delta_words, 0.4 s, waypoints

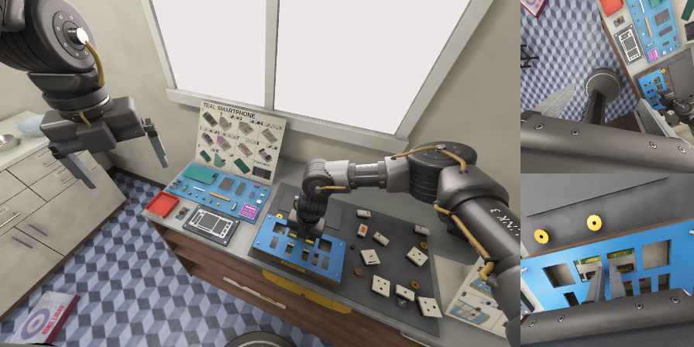R 141 670 332, 0 100 0, 92 0 -39, 10. L -239 269 265, 0 100 0, 90 0 43, 110. Base. Camera 1536, 0 72 69, 100 0 0

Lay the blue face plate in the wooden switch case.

R down 1 near 1 open 15 L right 0 B500500500
